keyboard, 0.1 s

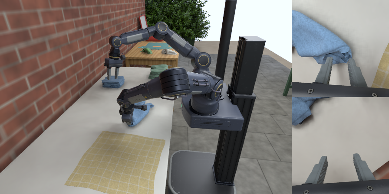R -226 438 1140, -16 98 -14, -64 -21 -74, 50. L -108 607 898, -1 88 48, -16 47 -87, 30. Base. Camera 1457, -1 46 89, 100 3 0

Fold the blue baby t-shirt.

L> r4 s3 z15
